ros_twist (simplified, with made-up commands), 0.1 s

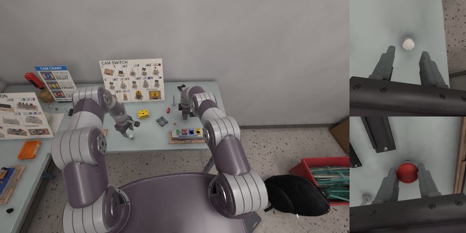R 593 -150 42, 0 0 -100, -99 10 0, 36. L 492 218 74, 0 0 -100, -83 56 1, 46. Base. Camera 16 -8 891, 56 -7 -82, -12 -99 0

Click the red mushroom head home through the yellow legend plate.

right_twist: {linear: {x: 0.000, y: 0.000, z: 0.000}, angular: {x: 0.00, y: 0.00, z: 0.00}}
right_gripper: {position: 0.026}
left_twist: {linear: {x: -0.013, y: -0.019, z: -0.080}, angular: {x: 0.00, y: 0.00, z: 0.00}}
left_gripper: {position: 0.047}
cmd_vel: {linear: {x: 0.000, y: 0.000}, angular: {z: 0.00}}
